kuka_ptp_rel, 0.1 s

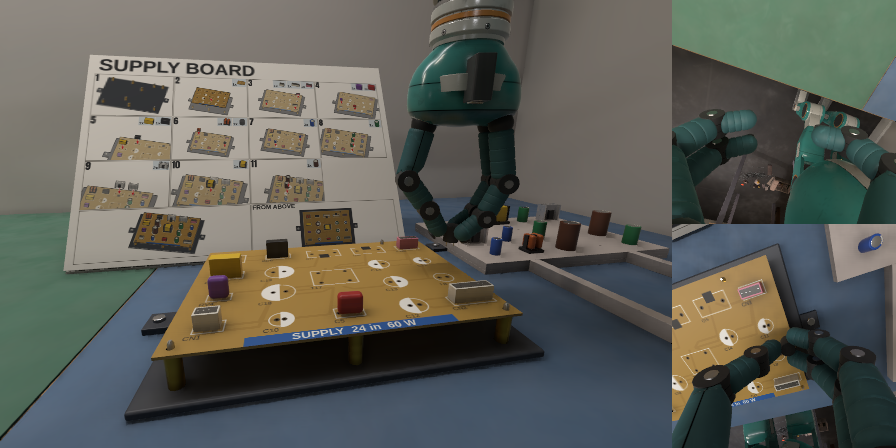R joints 117 74 -82 122 -81 82 -3, 439 -178 76, 1 0 -100, -26 -97 0, 4, tips 0 -10 146, 12 10 146, -12 10 147. L joints 85 131 -32 141 -49 88 -30, 272 326 203, 0 1 -100, 28 -96 -1, 43, tips 0 31 130, 12 -29 130, -12 -29 131. Torso joints 377. Base. Head -11 15. Camera 186 -18 149, 95 -19 -26, -19 -98 0

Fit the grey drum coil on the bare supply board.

R: PTP_REL {A1 -0.37, A2 -0.62, A3 -0.15, A4 1.08, A5 -0.73, A6 -0.45, A7 1.63}
R: GRIP(0.0)
L: GRIP(43.1)
